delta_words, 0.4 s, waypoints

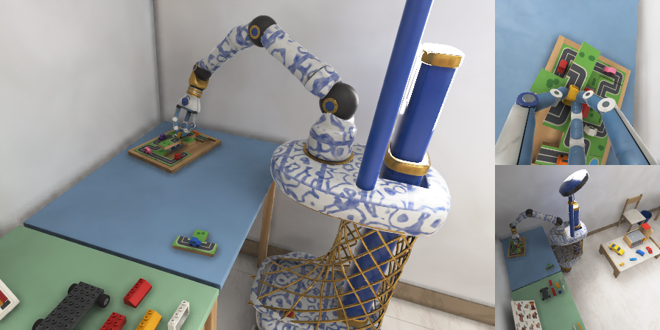R -226 596 1221, -31 86 -41, -79 1 62, 7, tips 0 -24 146, 5 1 147, -5 1 147. Base. Camera 1436, 4 51 86, 100 -7 0

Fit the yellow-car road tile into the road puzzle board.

R right 4 down 21 away 25 ccw 6 open 11t500518492i475487481m524488482 B500500500
